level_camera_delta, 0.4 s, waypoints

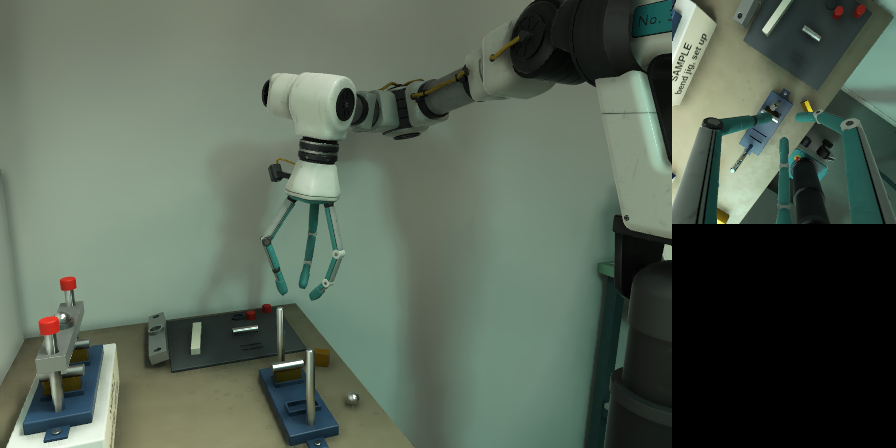R -56 263 754, -14 99 2, 91 12 41, 41, tips 0 -27 200, 23 13 199, -23 14 200. Base. Camera 416, 0 21 98, 100 0 0

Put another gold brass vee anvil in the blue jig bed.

R509502514487588508501t500500500i500500500m500500500 B500500500
